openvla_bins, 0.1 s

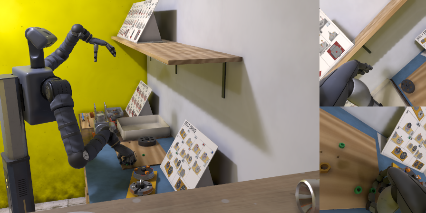R -180 331 1896, 1 97 25, 99 3 -16, 4, tips 18 33 106, 18 59 108, 6 44 68, -10 40 61, -21 39 55. L -329 -294 2046, 25 91 34, -96 28 -5, 96, tips 15 12 123, 21 -106 124, 4 -106 125, -13 -107 122, -28 -104 102. Camera 1609, -1 -97 -26

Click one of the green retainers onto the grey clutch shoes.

128 127 128 128 128 128 0 128 128 128 128 128 128 128 128 128 128 128 128 128 128 128 128 128 128 128 128 128 255 128 128 128 128 128 128 128 128 128 128 128 128 128 128 128
